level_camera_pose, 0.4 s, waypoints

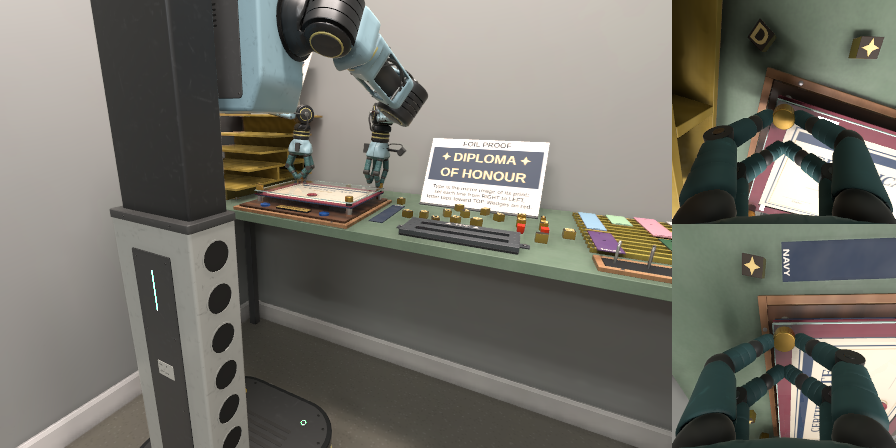R 136 200 1174, -7 100 4, -47 0 -88, 17, tips 18 -16 130, 19 17 131, -19 6 127, -19 -6 127. L -136 203 1299, -7 100 -1, 98 7 -20, 16, tips 18 16 130, 19 -16 131, -19 -5 127, -19 5 127. Base. Camera 1074, 0 29 96, 100 -2 0
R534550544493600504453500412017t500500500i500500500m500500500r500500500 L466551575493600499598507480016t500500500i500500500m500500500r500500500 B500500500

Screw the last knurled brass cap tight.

R538550546500600508400500502001t500513495i500477490m500491495r500510495 L463550578486599504525508403001t500484494i500526487m500513493r500486493
